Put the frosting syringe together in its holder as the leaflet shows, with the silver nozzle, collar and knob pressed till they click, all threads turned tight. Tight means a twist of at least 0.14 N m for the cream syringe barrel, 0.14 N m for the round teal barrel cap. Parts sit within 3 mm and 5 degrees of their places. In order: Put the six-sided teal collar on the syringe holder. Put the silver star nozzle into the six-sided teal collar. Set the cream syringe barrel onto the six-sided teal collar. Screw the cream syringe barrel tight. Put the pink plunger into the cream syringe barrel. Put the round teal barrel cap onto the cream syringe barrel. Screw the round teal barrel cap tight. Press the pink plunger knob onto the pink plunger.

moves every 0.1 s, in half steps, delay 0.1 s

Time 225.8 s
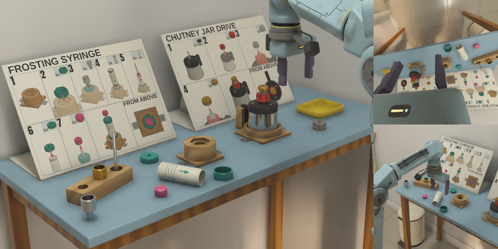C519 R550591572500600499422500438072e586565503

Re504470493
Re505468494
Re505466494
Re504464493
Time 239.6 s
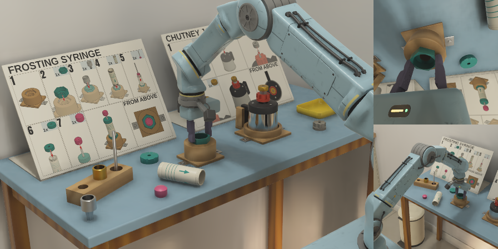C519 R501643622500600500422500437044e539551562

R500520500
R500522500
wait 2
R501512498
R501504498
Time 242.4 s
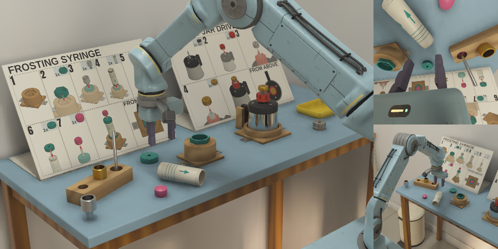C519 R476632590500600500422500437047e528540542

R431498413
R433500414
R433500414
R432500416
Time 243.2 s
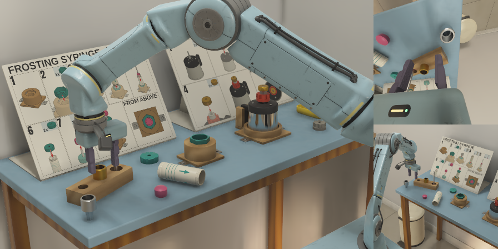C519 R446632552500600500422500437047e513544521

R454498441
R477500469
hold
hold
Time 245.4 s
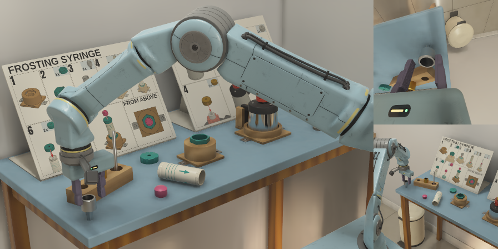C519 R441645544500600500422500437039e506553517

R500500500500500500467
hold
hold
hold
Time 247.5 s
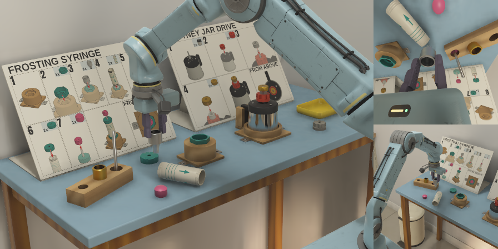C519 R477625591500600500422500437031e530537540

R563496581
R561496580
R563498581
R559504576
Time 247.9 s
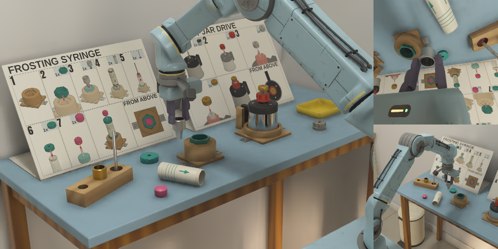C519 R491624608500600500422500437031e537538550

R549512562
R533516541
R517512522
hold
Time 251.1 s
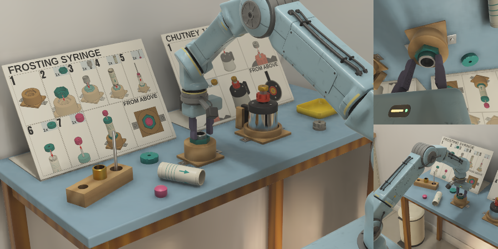C519 R502641623500600501422500437043e540549562

R495464497500504500511
R493464493502524501500e490482478
R488474488502548501500e480484471
R483486482503568502500
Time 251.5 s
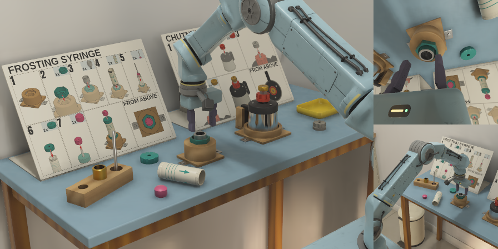C519 R501635622499600501415500448054e540546559

R484494481506582501500
R482500480506588501500
R480502479507588500500
R481504477508588498500
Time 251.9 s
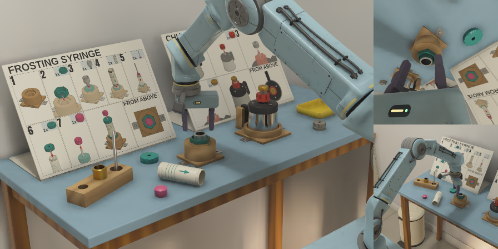C519 R497633617500600506400500507054e533544551

R480506476509588496500
R480506476508588495500
R481508474506588494500
R482506475504586493500
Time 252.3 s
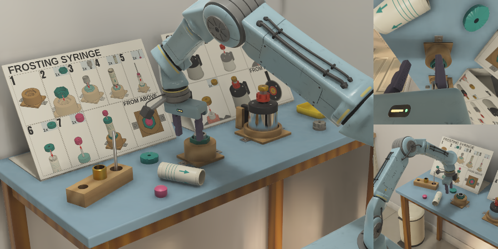C519 R493634612509599510426500568054e522547541

R482506475502586492500
R482508475502586492500
R482508472502588492500
R482506475500586493500
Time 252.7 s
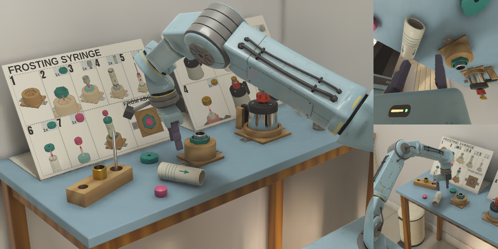C519 R488636606519598503484500599054e513556536

R484504476500580493500
R486504480499564495500
R487504483499546497500
R494504491498526499500
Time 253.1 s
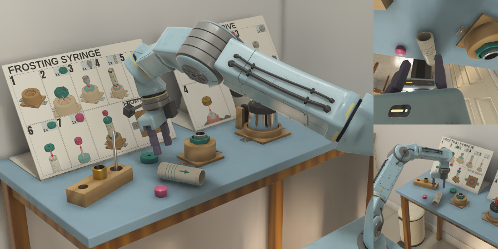C519 R485636601522597491539500592054e509564535

hold
hold
hold
hold
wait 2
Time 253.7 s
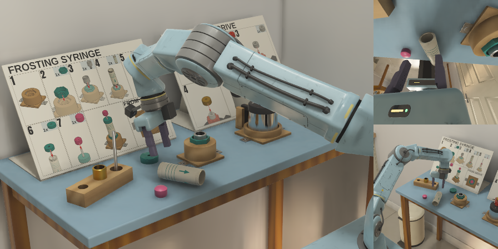C519 R484637600521597489545500589054e508565535

hold
R513510494
R527524491
R538534488
R540538485
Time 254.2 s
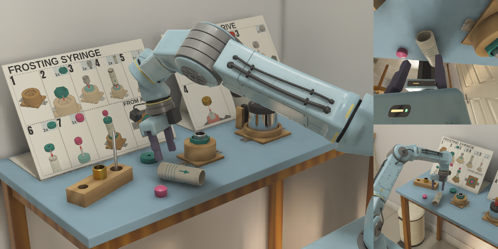C519 R488640599521597489545500589054e508564534

R532534487
R522532490
R513530494
R508530495
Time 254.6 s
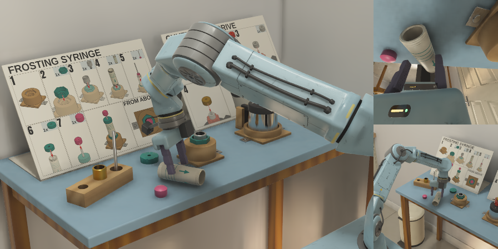C519 R495648597521597489545500589054e507563531

R508530495
R505526496
R502516497
hold
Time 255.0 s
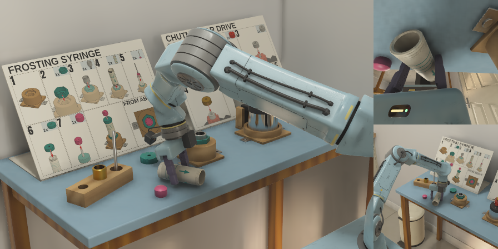C519 R496654596521597489545500589054e506566531

hold
hold
R500500500500500500460
R500500500500500500460
R500500500500500500460
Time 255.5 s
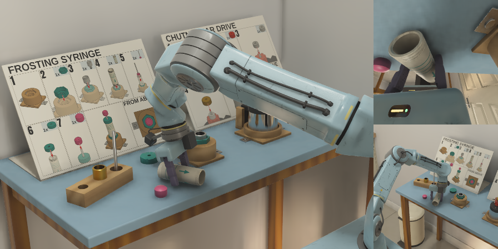C519 R496654595521597489545500589050e506566531

R500500500500500500460
R500500500500500500490
R500500500500500500490
R500500500500500500490
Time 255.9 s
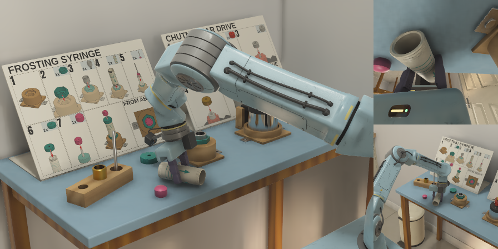C519 R496654595521597489545500589039e506566531

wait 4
R500484500
R500468500500496500500
R501460503500474500500
R501460505500450500500
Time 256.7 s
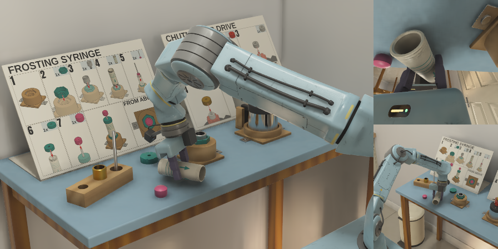C519 R496651596521597489544500590039e506564531

R500466507500428500500
R501472510500412500500e510462483
R500478512500410500500e514462485
R498478511502408501500e523454493
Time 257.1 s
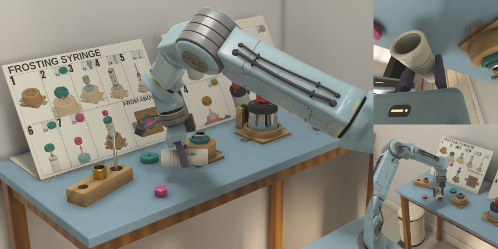C519 R496643597524597501494500600039e509556528

R500480512502408501500
R497480512500408500500
R496482514497408501500
R497482512493406503500
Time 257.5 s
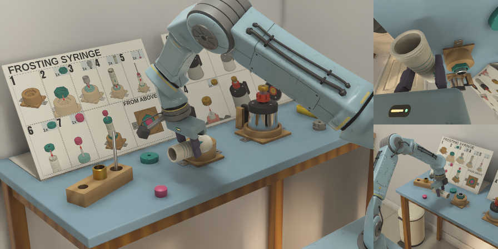C519 R496639600517597517430500572039e515545528

R496484510487408506500
R496486510480412506500
R498486508470414503500
R500486507466418498500
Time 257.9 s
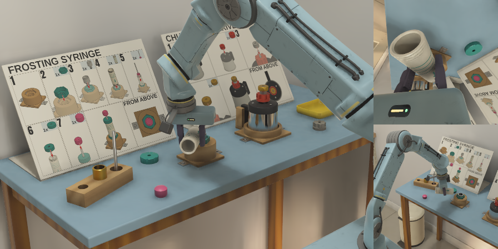C519 R495636602502599514400501509039e528537538

R503488507466418491500
R506488509464416485500
R508490510466418479500
R508490510471420475500
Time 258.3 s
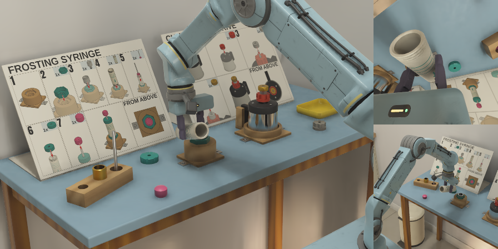C519 R496633604508599489415501447039e535543552

R509490512477418469500
R509490515480416464500
R510490518486416461500
R509490520493416461500
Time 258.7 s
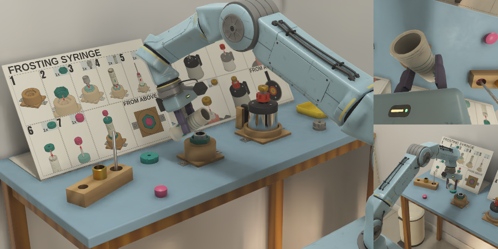C519 R498630607539591484463500407039e529556557

R508488521499414460500
R504488524506416459500
R502486527513414459500
R498486527518414462500
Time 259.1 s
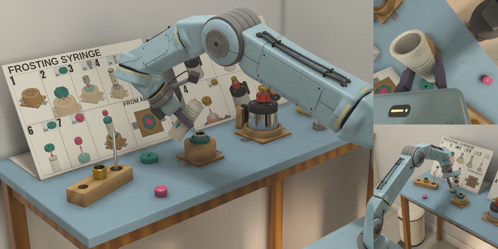C519 R500628612565574517526500403039e520559549

R494486525524414468500
R493486524529412471500
R490488520530422478500
R490490517530432485500
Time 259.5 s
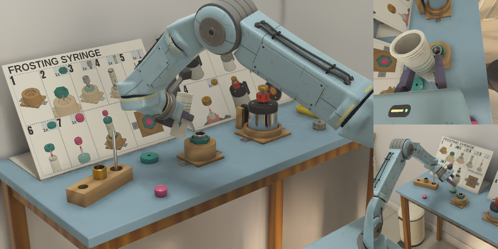C519 R499624618553549569579500439039e517549536

R492492514528436489500e480488445
R492492509523446493500e477498453
R493496507518458497500e480506467
R499498506510478499500e487508483
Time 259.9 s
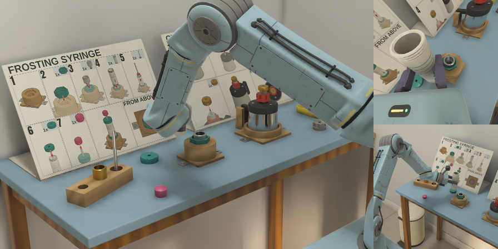C519 R497622621518528594598500481039e514546526

R500500500503494499500
hold
hold
hold
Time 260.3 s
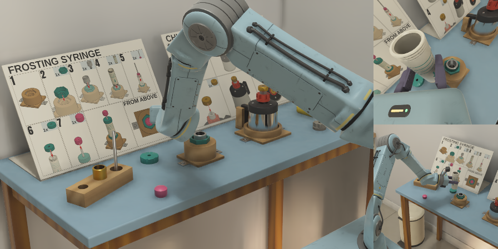C519 R497622622509524597600500491039e512547523

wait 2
R516500508
R536502517
R551502524
R555502524
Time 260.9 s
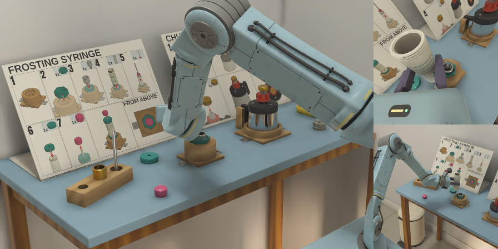C519 R502622625509524597600500491039e513546525

R544506520498500499500
R529512513
R513518506
R503520502
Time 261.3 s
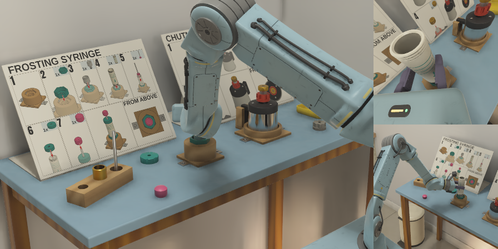C519 R510624628509525596600499491039e516546530

R500522500
R500522500
R500522500
R500520500
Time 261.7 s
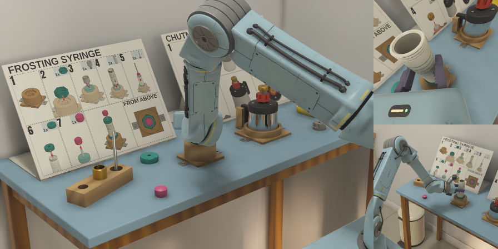C519 R510629628509525596600499491039e514549531

hold
hold
R500504500
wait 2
R500502500
R500502500500500500518
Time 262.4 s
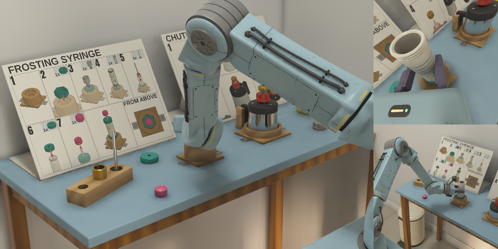C519 R510630628509524597600499491039e514551532

R500500500
hold
hold
hold
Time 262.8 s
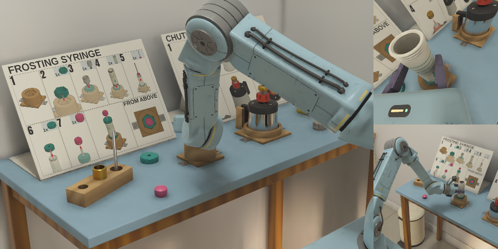C519 R511630628509524597600499491057e513551532

R498500499
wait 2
R507494497483498501500
R512490496466498502500
R514484497461500502500
R505488496461502502500
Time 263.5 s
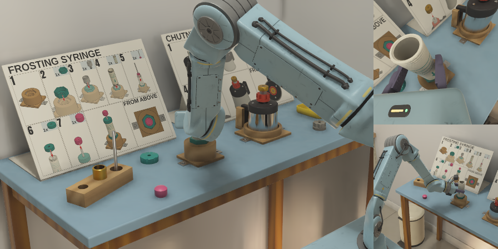C519 R512629628508537593600499492057e519544533

R500488496462502505500e552454515
R501486498465500504500e558458524
R501486498467500504500e556464527
R498490496470500503500e557472533
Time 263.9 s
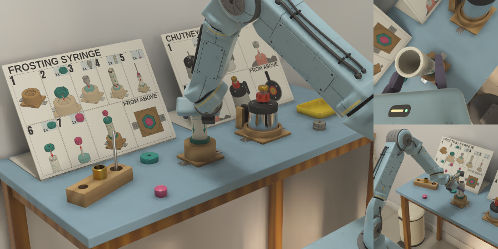C519 R513627627508561579600499491057e530534536

R499490497473500502500e566478542
R503488499470500503500e574480548
R502486497467500504500e575488550
R499486497466500502500
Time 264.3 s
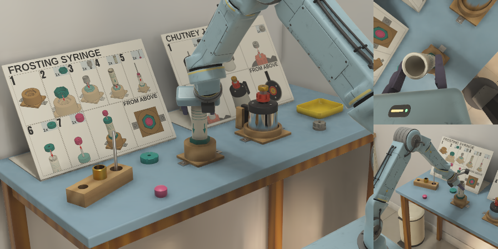C519 R512624626506577564600499491057e543529545

R502486497463500503500
R500488496457500504500
R502492497449500504500
R500496496444500503500
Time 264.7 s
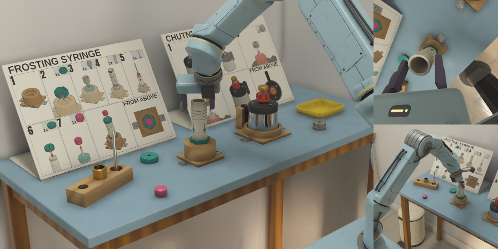C519 R512621625504592540600500492057e557529555

R496496495446500504500
R495498497457500504500
R497502498477500503500
R498504499493500500500
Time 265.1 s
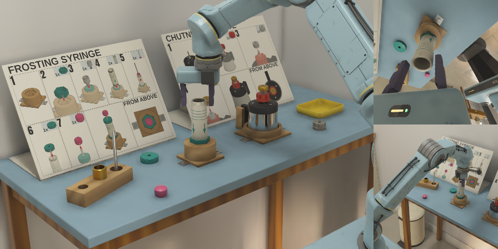C519 R511620625500600503600500492057e563539567

hold
hold
hold
hold
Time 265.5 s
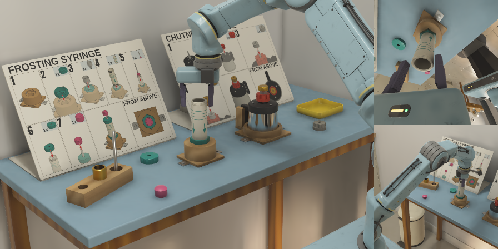C519 R511620625500600500600500492057e563540568

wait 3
R497502501
R495502501500500500476
R495502501
hold
hold
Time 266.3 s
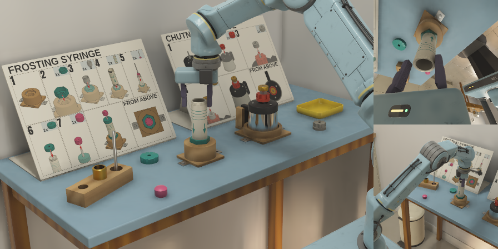C519 R510621625500600500600500492046e562541568

hold
hold
R501500498500502500500
R502502497500514500490
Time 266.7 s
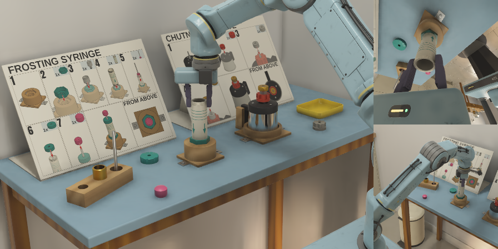C519 R510621625500600500600500492039e562541568

R500502496500528500500
R498504492500548500500
R497506489500566500500
R494506487500584500500
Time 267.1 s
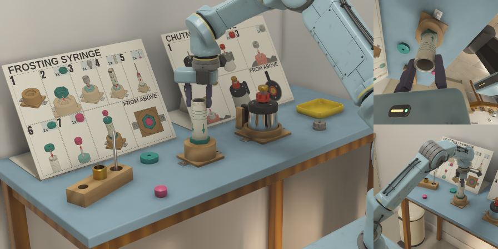C519 R510621624500600500596500471039e561540567

R492508486500598500500
R487508487500606500500
R485508491497604501500
R483508494497604501500
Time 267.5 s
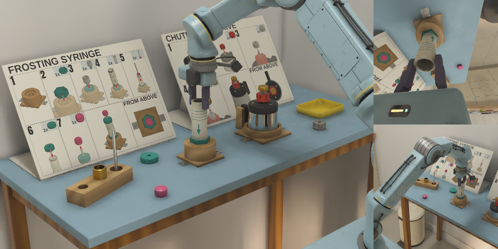C519 R508621621500600501554501416039e556538563

R482508496498606499500
R481510500500608500500
R482510503499608502500
R484510507497606501500
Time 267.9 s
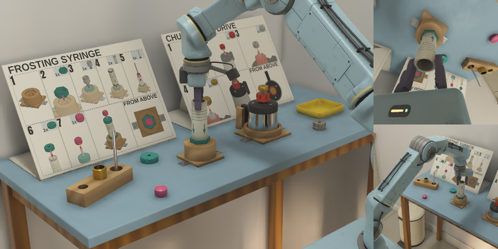C519 R504621621500600501477501403039e548538559

R487510511497604501500
R488510512497606501500
R492510514499606502500
R495510516500606500500
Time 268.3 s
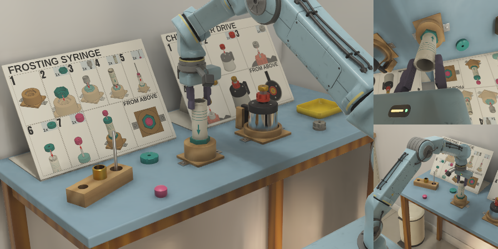C519 R501621623500600500414500449039e541542557

R497510517497606501500
R501512517497606501500
R505512515500604500500
R508512514500606500500
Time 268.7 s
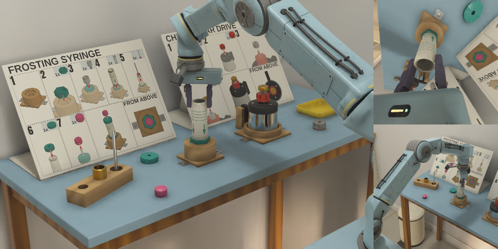C519 R500621627500600500403500526039e536547557

R511512513499606502500
R514512511498604499500
R516512508500604500500
R518512504500608500500
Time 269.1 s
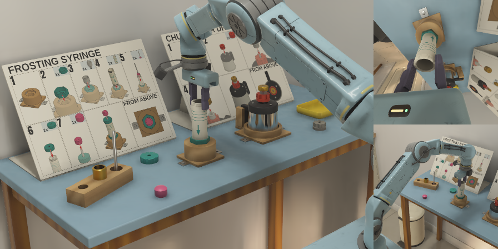C519 R503621630500600500451500587039e532550556

R519512500500606500500
R516512496499604497500
R517512492498606499500
R516512489498606499500
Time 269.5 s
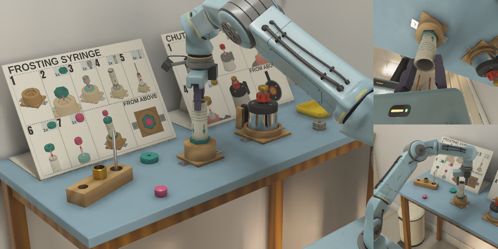C519 R506621630499600500529500596039e529551553

R513514487499604497500
R510514483498606496500
R509514482497602498500
R506514483498592499500
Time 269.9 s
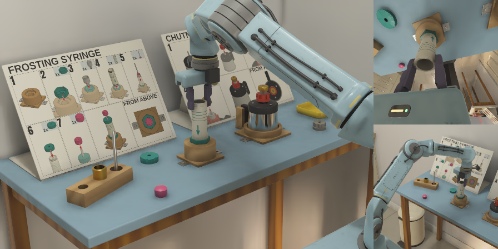C519 R509621628499600501589500546039e523553548

R502514485498578496500
R500514488498556496500
R501514491497536498500
R500514496498520499500
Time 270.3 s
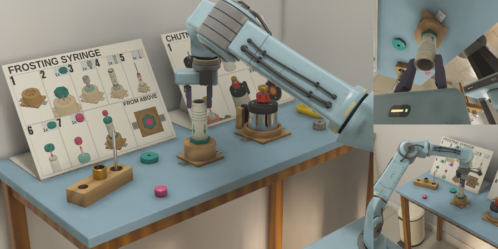C519 R510621625499600501599501489039e518555544

hold
R501514498
hold
R501514498497500498512
hold
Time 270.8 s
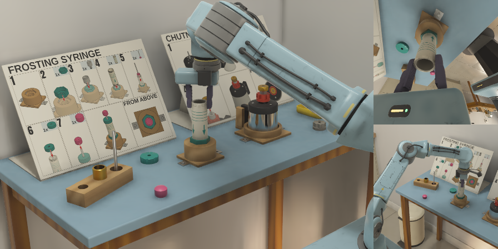C519 R510621624499600501598502480039e517556543

hold
hold
R500498500501496498500
R503494502500486500500
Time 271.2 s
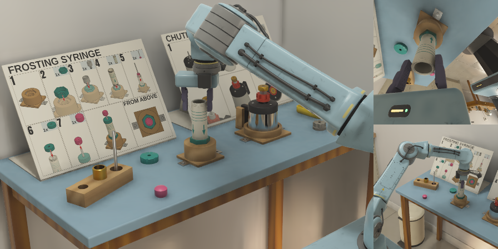C519 R510622624500600500598500480051e517557544

R505488503500472500500
R505490510500454500500
R501496514500436500500
R498500518500416500500
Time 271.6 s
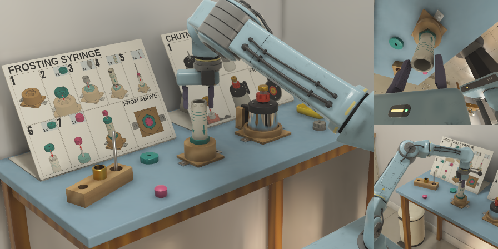C519 R511621625500600500600500502051e520555545

R496500518502402501500
R489500519501398503500
R485498517500396500500
R483500513500394500500
